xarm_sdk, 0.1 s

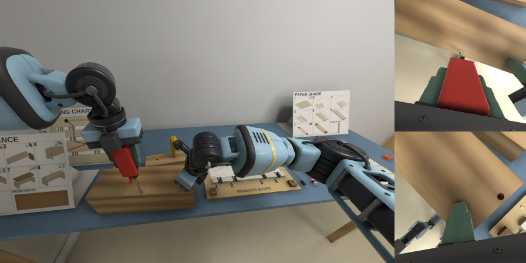R 441 10 133, 23 32 -92, 83 -56 1, 0. L 427 157 272, 0 0 -100, 9 -100 0, 42. Base. Camera 155 -10 548, 82 -8 -57, -10 -99 0
right.set_servo_cartesian([440.6, 10.0, 132.8, 179.5, -23.3, 56.1])
right.set_gripper_position(0)
left.set_servo_cartesian([427.5, 157.2, 271.7, -180.0, 0.1, 5.4])
left.set_gripper_position(323)
base.move(0.0, 0.0, 0.0)

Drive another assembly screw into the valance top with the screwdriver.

right.set_servo_cartesian([440.0, 10.2, 116.9, 180.1, -22.0, 55.8])
left.set_servo_cartesian([429.5, 157.0, 256.7, -180.1, 0.2, 3.1])
left.set_gripper_position(246)
base.move(-0.1, 0.0, 0.0)
